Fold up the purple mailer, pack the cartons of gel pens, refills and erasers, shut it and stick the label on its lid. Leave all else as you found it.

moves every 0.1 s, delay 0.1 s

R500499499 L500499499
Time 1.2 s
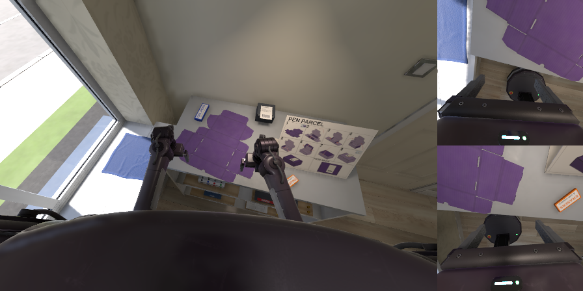C558 R543675320500600500600500492110e558623231 L447680337500600500600500492110e445623247

B501503498
B505511491
B510521483
R497500501 B515531475
B519540468
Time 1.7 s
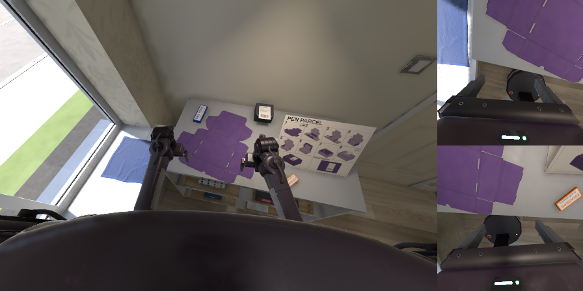C558 R542675321499600500600501492110e557623232 L446680338499600500600501492110e444623247

B523548462
B525553458
B527555455
B527556454
B527555455
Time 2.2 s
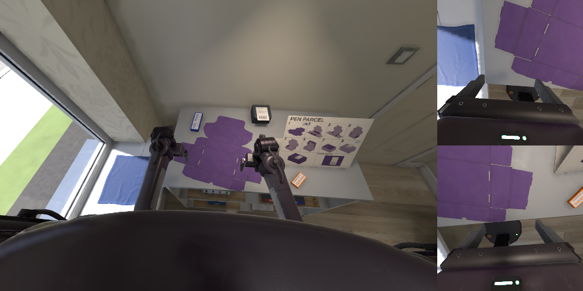C558 R543675321500600500600500492110e561623231 L447680338500600500600500492110e448623245

B526552457
B524547461
B520541466
B515534473
B511525480
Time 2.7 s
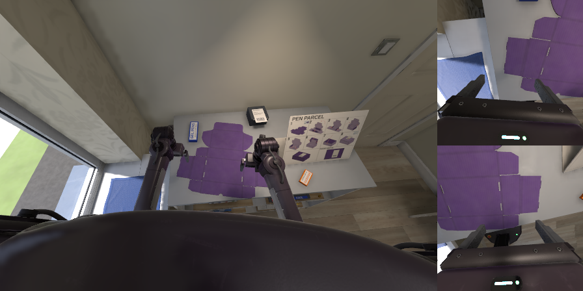C559 R544675320500600500600500492110e561623229 L448680337500600500600500492110e448623245

B507514488
hold
hold
hold
hold
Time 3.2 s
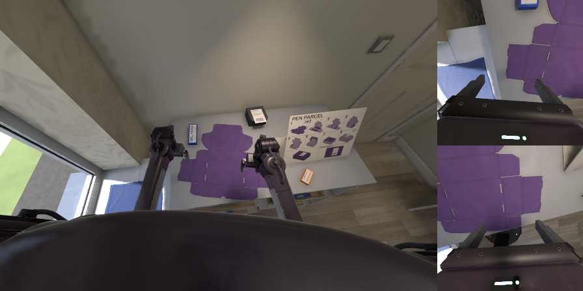C558 R543675320500600500600500492110e557623230 L447680337500600500600500492110e445623247

hold
hold
hold
hold
hold
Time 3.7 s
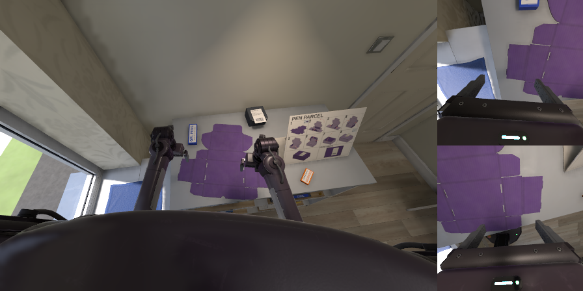C558 R543675320500600500600500492110e558623231 L447680337500600500600500492110e445623247

hold
R509502515500495500460 L506499509500508500460
R518505532500490500460 L512500519500516500460
R521506539500489500460 L514500524500518500460
R521506539500489500500 L514500523500518500500
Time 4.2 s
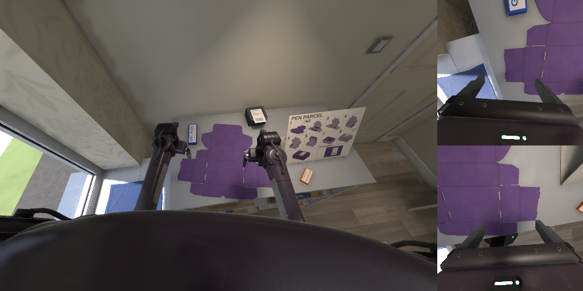C558 R548677330500600500600500502110e557623238 L451680343500600500597500476104e446623252

R521505537501489500460 L514499521501518500460
R521504535501489500460 L514498519501518500460
R520504535501489500460 L514498519500518500460
R519504533501490500460 L514499521500518500460
R512502520501494500460 L513499522500518500460
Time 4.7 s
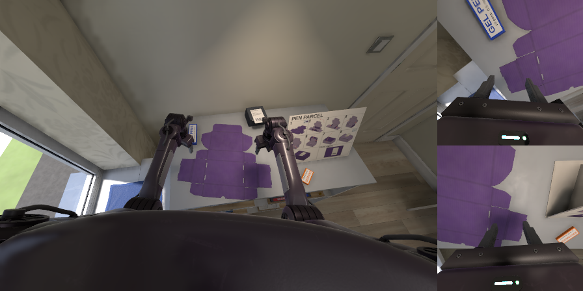C558 R559680351500600500597500523048e558618258 L458680355500600500583500444061e447619264

R504500506500499500460 L512499520500516499460
L507499511501510499461
L502498502
R499498497
hold
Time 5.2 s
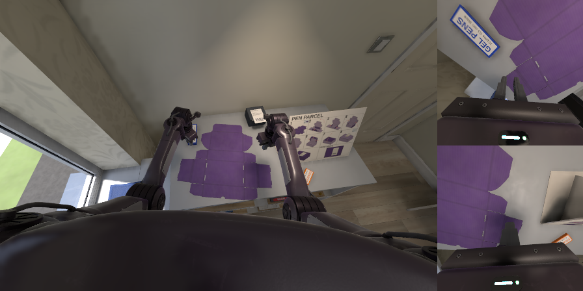C559 R562680354500600500597501526000e559616263 L463680362500600500571500429008e448616272

hold
hold
hold
hold
hold
hold
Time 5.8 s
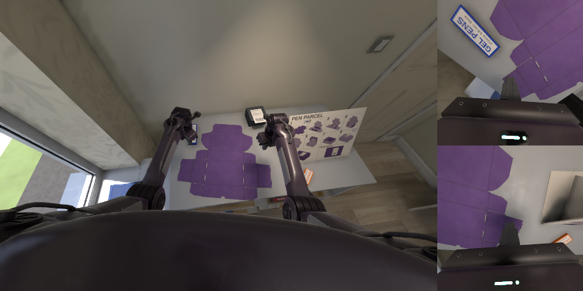C559 R561680354500600500597500526000e559616263 L462680362500600500571500429000e448616272

hold
L500499498
R500499498
hold
hold
hold
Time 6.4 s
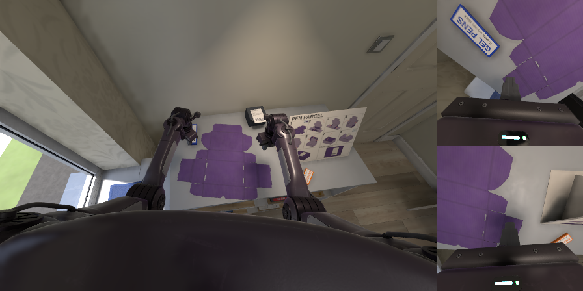C559 R562680353500600500597500526000e559616263 L462680362500600500571500429000e448616272

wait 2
Le494496508
hold
Le492495511
L500499499500500500500e491493514
Le491492515
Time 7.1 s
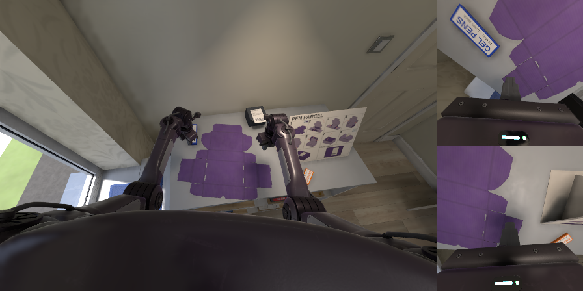C559 R562680353500600500597500526000e559616263 L463680362500600500571500429000e446615274

Le491491515
Le490489516
Le489488518
Le488487519
Le488486519
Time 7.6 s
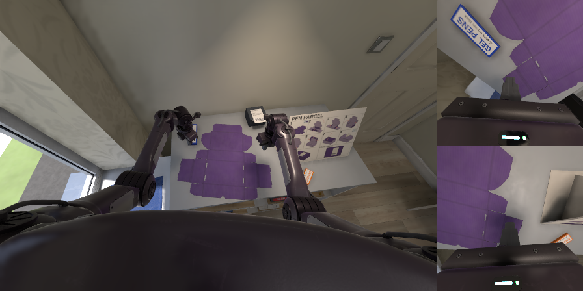C559 R562680353500600500597500526000e559616263 L462680362500600500571501429000e441611281

Le488484518
Le488483518
Le489482518
Le490482517
Le491482516
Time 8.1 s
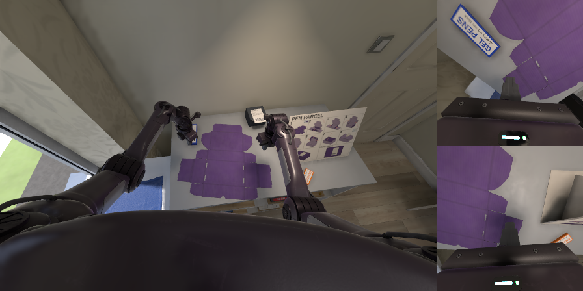C559 R562680353500600500597500526000e559616263 L462680362500600500571500429000e434603290

R500499499 Le492482516
Le494481515
Le496481514
Le497482514
Le498482513
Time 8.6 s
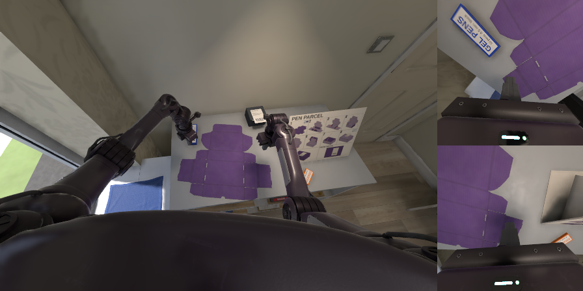C559 R562680353500600500597500526000e559616263 L463680362500600500571500429000e428594297

Le499481513
Le501485510
hold
hold
hold
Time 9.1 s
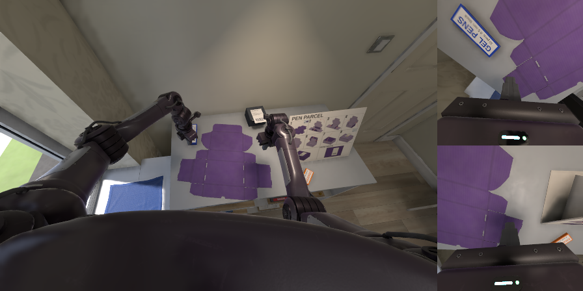C559 R561680353500600500597500526000e559616263 L462680362500600500571500429000e426587301

hold
Re505497505
hold
Re509495508
Re511494511
Re511493512 L500499498
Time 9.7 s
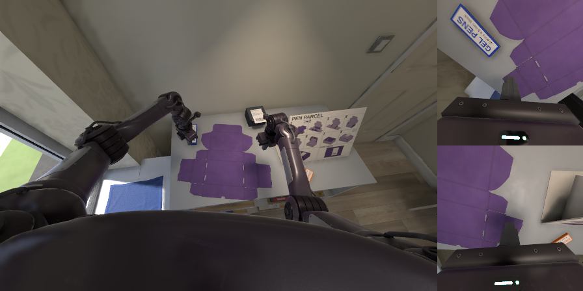C559 R561680353500600500597500526000e561615264 L462680362500600500571500429000e426587301

Re511492513
Re512490514
Re513489515
R500499499500499500500e515488516
Re515486516
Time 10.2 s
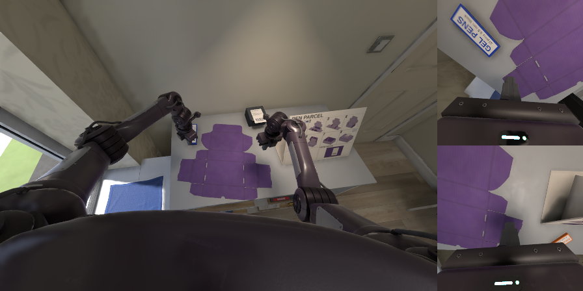C559 R561680353500600500597500526000e567612269 L462680362500600500571500429000e426587301

Re516485516
Re516484517
Re516483516
Re515482515
Re518477518
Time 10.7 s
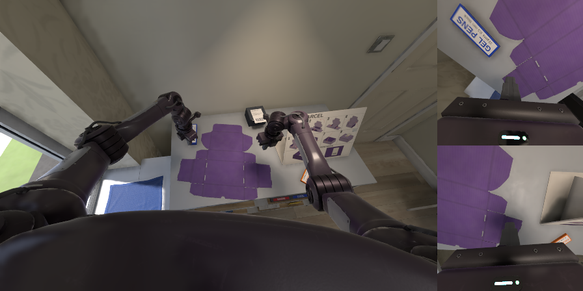C559 R562680353500600500596500527000e574606275 L462680362500600500571500429000e426587301

Re524470523
Re516475518
Re513476517
R502497499e510478515
Re506481513
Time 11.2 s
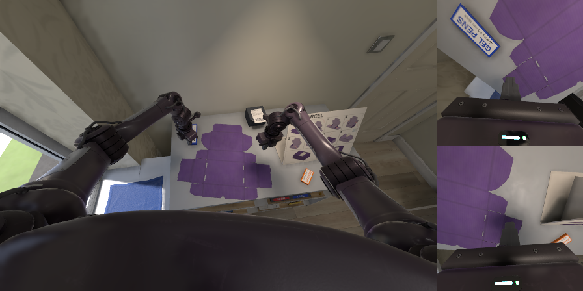C559 R561680353500600500596500526000e583596282 L462680362500600500571500429000e426587301

Re503481513
Re502481512
hold
hold
hold
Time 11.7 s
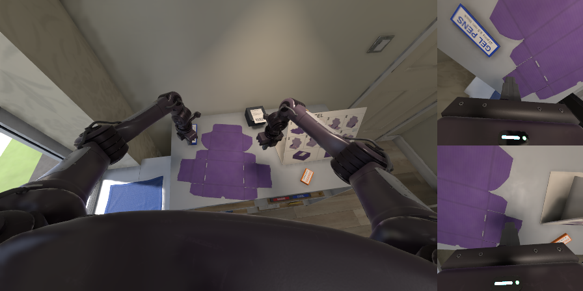C559 R562680353500600500596500526000e587587287 L462680362500600500571500429000e426587301

R500500498 L500499498
R500504498e497501504 L500504498e505502503
R499511498e497509504 L500511498e505510503
R500517499e496518503 L500517499e505518502
R500523499e495522502 L500523499e506522501
R500527499e494523502 L500527498e508523501
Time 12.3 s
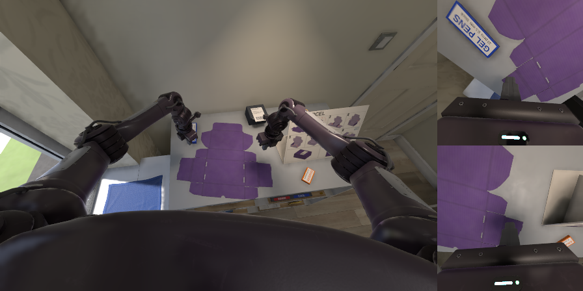C559 R561680353500600500596500526000e587587288 L462680362500600500571500429000e426587302

R500524498e494521502 L500524498e507521502
R500519498e496519502 L500519498e505519502
R500518498e497519502 L499517498e504519502
R500519498e497519503 L499519498e505520502
R500519499e496520503 L500519499e505520502
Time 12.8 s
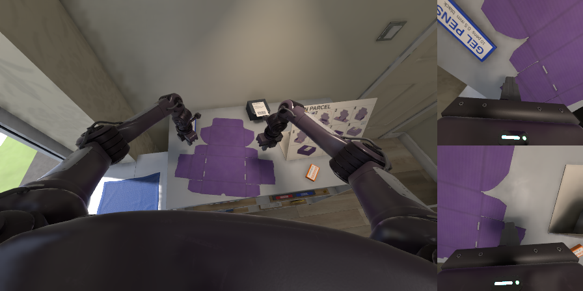C559 R561682353500600500596500526000e586588287 L462682362500600500571500429000e426587301

R500516499e498520502 L500516499e504519502
R499510498e499515502 L500510499e502515502
hold
L500499498
hold
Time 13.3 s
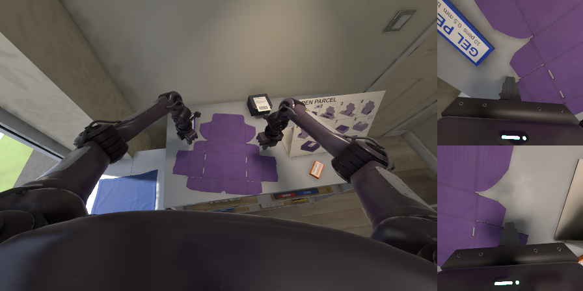C559 R561680353500600500596500526000e587587287 L462680362500600500571500429000e425586301

hold
hold
R499506499500510500500 L500504498500487500500
R498512499501520500500 L500507498500474500500
R498514499501523500500 L500509498500470500500
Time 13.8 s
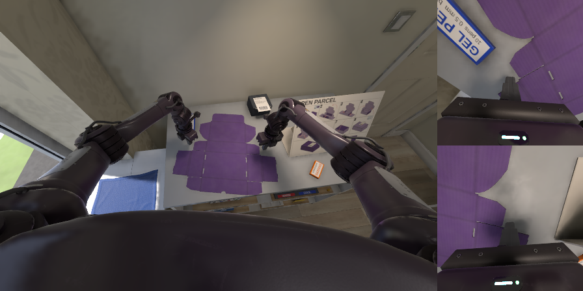C559 R561681353500600500598500520000e586587288 L462681362500600500576500435000e426587301

R499512498500521500500 L500509498500470500500
R500506498500513500500 L500509498500470500500
R500502498 L501508498500472500500
R500504499 L501509498500483500500
R499507499 L501509499
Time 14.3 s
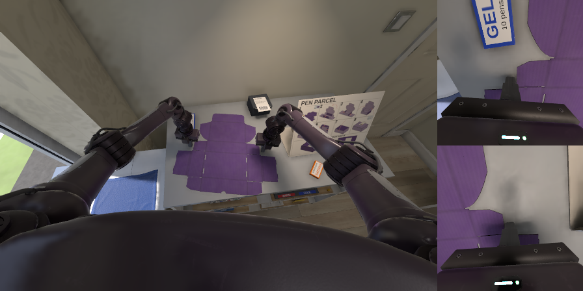C559 R561687353500600500600500491000e583590287 L463686362500600499599500487000e430591299

R495505499 L505505498
R491501499 L508501498
R491498499 L507498498
R495495499 L505494498
R495489499 L505489498
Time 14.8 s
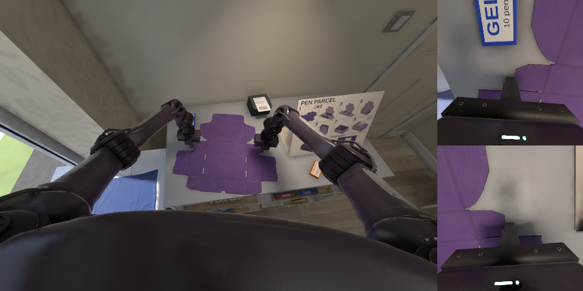C559 R559688354501600500600499491000e581591288 L464688362499600500600501492000e432592300

R494485498 L506485498
R492482498 L508482497
R492483499 L508483498
R501494499 L499494499
R510506498 L490505500
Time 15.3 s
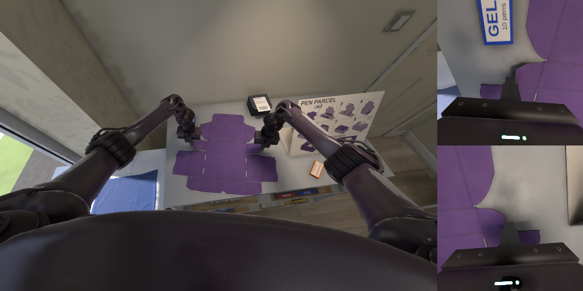C559 R558681354501600500600499491000e584590287 L465682362499600500600501492000e430591300

R510514498 L490514500
R502517498 L498517499
R494510499 L506510497
R490500500 L509501497
R490490500 L508491498
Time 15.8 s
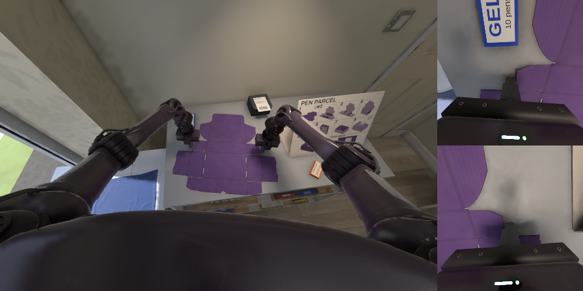C559 R560688353500600500600500491000e582591287 L464688361500600499600500491000e431592299

R489483499 L510483497
R485479500 L515479497
R481480500 L519479497500500498500
R475483501501500506500 L525482497500500494500
R469486501501500510500 L530486497500500490500
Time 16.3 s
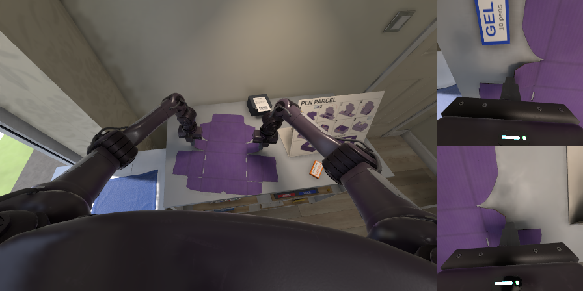C559 R556680354502600500600498491000e583589288 L468680362499600500600501492000e431591300

R465493501501500513500 L535494496499500487500
R468500503501500514500 L533499497499500486500
R469502502502500514500 L531501497499500486500
R469505500502500514500 L530505495499500486500
R473510500502500514500 L526511495500500486500
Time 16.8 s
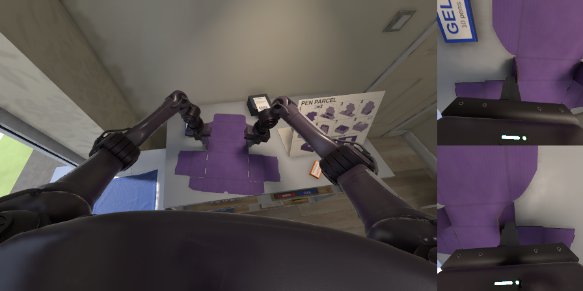C559 R539677355479598502597521492000e581592287 L484677360521598498597479492000e433593299

R479516500501500513500 L520517497500500487500
R486520500501500509500 L514521497499500491500
R490517499501500505500 L509517498500500495500
R497495496500500499500 L502494496500500501500
R505472490499500493500e517496498 L494470492501500507500e483497500
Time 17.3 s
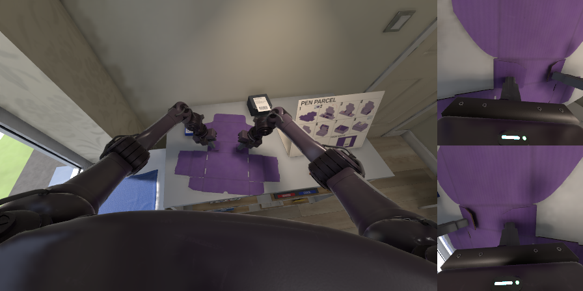C559 R528685357461592504592540492000e575595287 L495686359539592496592461492000e438596298

R513463479499501490500 L484463482501500510500
R519468466499500488500 L475469470501500512500
R523486457499500489500e530500482 L470486462501500511500e466499488
R526503453499500491500e532497480 L468502457501500509500e462493489
R527511451499500492500e533494480 L466511455500500508500e462490488
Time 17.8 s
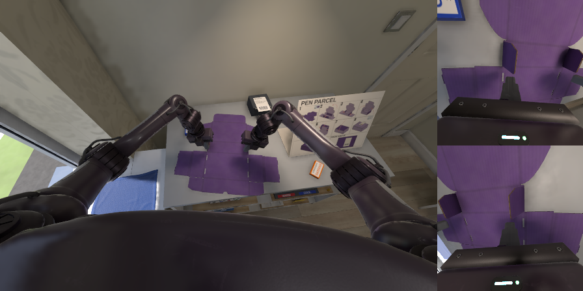C559 R536672343477597503597523492000e591595279 L485672348522597499597477491000e422596293

R526512451499500492500e529495478 L466512455499500508500e467493485
R525512450499500492500e524498476 L467511455500500508500e472498480
R526511450499500492500 L467511455500500508500e474499478
R525510452499500492500 L468511456500500508500
R523509457499500493500 L471509461501500507500
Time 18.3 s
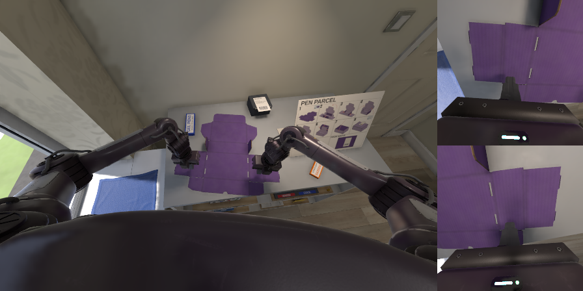C559 R550678316493600501599507491000e607593265 L467678323507600499599493492000e402593283

R514506473499500496500 L481506476500500504500
R505502489 L492502491
hold
hold
R500500500
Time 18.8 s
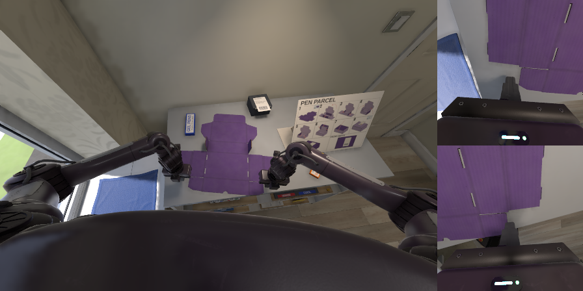C558 R557681304500600500600500491000e612591258 L458681313500600500600500492000e396592277

hold
R501501498 L501501498
R504509498 L505510497
R506518498500499499500 L509519497500500501500
R504518498 L507518497
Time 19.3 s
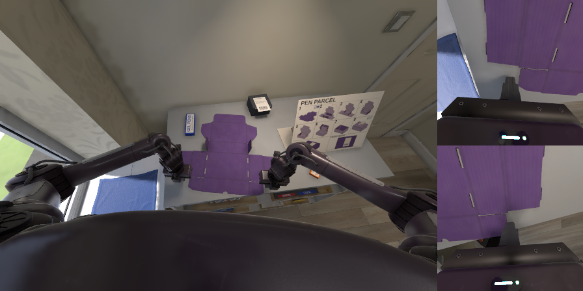C558 R558683304500600500600500491000e612592258 L459683312501600500600499492000e397593277

R500512498500500500500 L504512498
R495505499 L504506499
R491501499 L507501498
R491498499 L508498498
R495495500 L505494499
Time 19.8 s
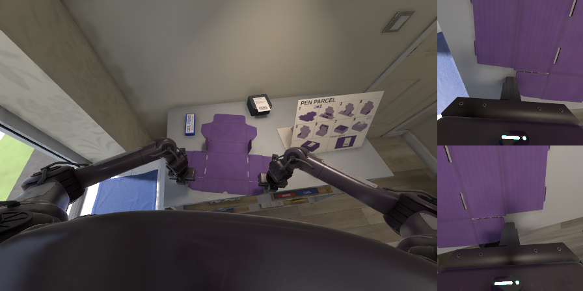C558 R557688304501600500600499492000e611594258 L462689312499600500600501492000e400596278

R495489501 L505489500
R494485500 L506485499
R492483499 L508483498
R493485499 L506484498e499492508
R501494499 L498494499e494488507
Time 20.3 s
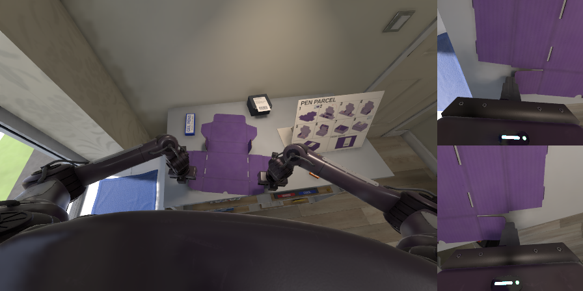C558 R556683304501600500600499492000e611593258 L463683311498600500600502492000e400596278

R510505499 L489506501e491491500
R509514499 L490514500
R502517499 L497516499
R494511499 L506511498
R490502500 L510502499
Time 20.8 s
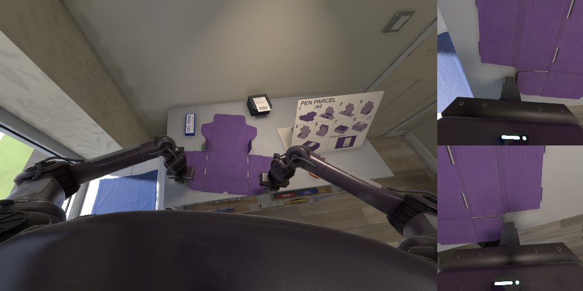C558 R558687304500600500600500492000e612593257 L461687312499600499600500492000e399593279

R491492500 L509491499
R489483500 L510483498501500499500
R485479500 L514480498
R481480501e497496514 L518480498500500498500e506496512
R475483501501500506500e499493514 L524482497500500494500e504493513
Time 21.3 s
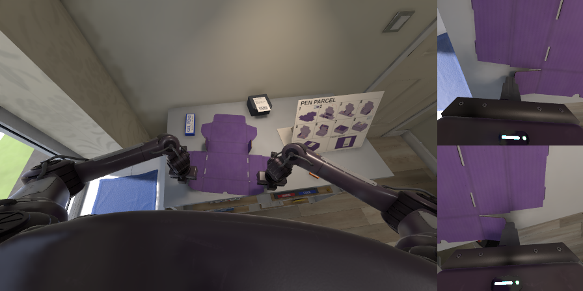C558 R555682304502600500600498492000e610594259 L464682311498600500600502492000e401594281

R470487502501500510500e500496506 L529487497499500490500e502496507
R465493502501500513500e499502500 L534493497499500487500
R468498502501500514500 L532498498499500486500
R468501501501500514500 L531501496499500486500
R469506501502500514500 L530506495499499486500
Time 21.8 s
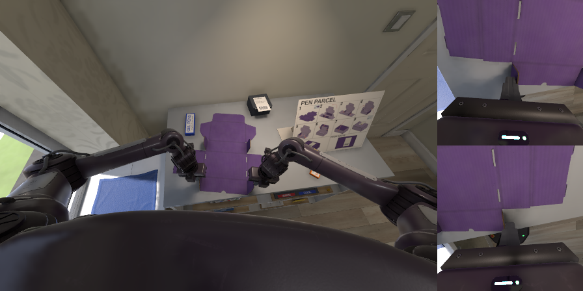C559 R540676305485599501599515492000e610592261 L479676310515599498598485491000e401592283

R474513500502500514500 L526512496499499486500
R479517500501500513500 L521517498500500487500
R485520501501500510500 L515520499500500490500
R491517501501500506500 L509517499500500494500
R498495499500500499500 L502495499500500501500
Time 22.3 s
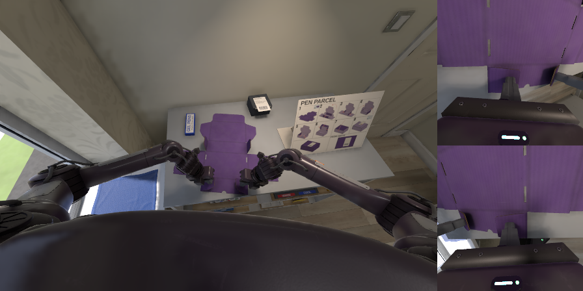C558 R527684306462592503592538492000e608597257 L492684309538593497592462493000e402597278

R505470498499500493500 L495471499501500507500
R513457498499500489500 L487458501501500511500e498485516
R519457497501501488540 L483457500502502512540
R516471495507502491500 L496472499505512506540
R511487491514503496500 L512489497508523500540
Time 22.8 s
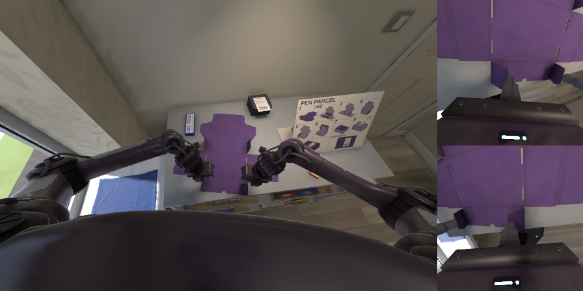C559 R531670306474596504596527492000e610593260 L489670309527596498596473491000e402593283

R509493488517504498500 L520497495510528497540
R509494487517505499500 L522498495511529496540
R508496488516504499500 L520500496510527496540
R507497490516503499500 L518501497509525497540
R505499492515503500500 L515503497508523497536
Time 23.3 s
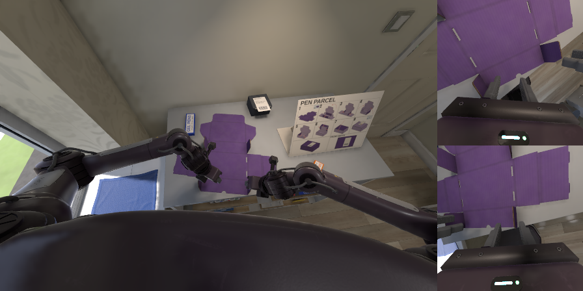C558 R536665300480592533597524492040e620586245 L498667308531595501578476442049e405593286

R506500492513504500500 L514504497507520497500
R507501492512504499500e503497490 L513505497507519497500
R506502492513503499500e497506491 L514505497508521497500e506498507
R507502492515503499500e492515486 L514507497508523497500
R508502492514504498500e491517486 L515509497508524496500
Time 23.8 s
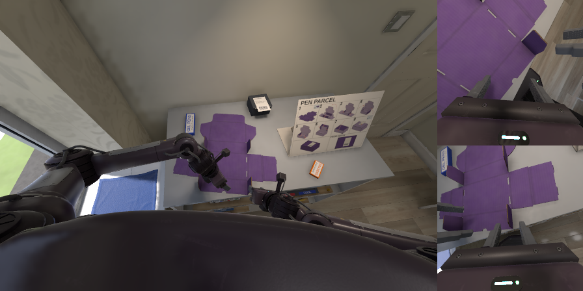C558 R540666296484582555597525492040e624582236 L507670306537593501545483413085e409593289

R505501496e494511492 L516510496509526496500
L517511497510526496500
R499499501 L517511498508522497500
L514509498506516498500
L507504498503509499500
